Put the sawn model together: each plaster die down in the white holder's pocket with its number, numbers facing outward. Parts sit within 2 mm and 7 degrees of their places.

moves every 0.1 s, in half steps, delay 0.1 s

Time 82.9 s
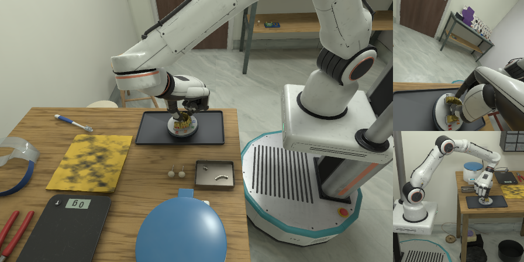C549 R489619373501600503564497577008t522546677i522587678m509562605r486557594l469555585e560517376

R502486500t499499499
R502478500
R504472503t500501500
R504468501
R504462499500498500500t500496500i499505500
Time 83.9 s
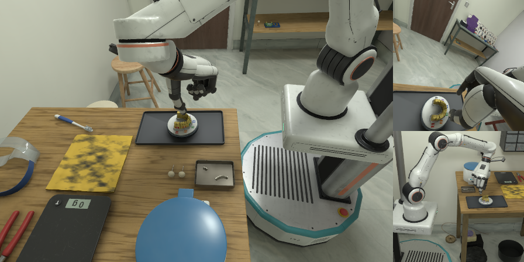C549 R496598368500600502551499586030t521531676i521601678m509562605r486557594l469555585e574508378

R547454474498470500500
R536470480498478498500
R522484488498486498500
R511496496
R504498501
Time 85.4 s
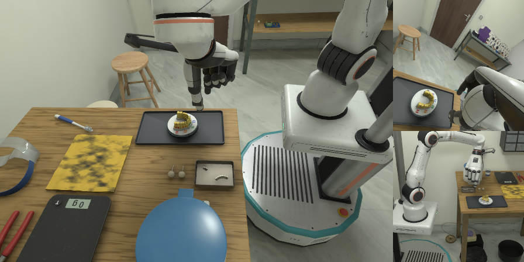C549 R504591363500600500534500594030t521530676i521602678m509562605r486557594l469555585e585504380

done
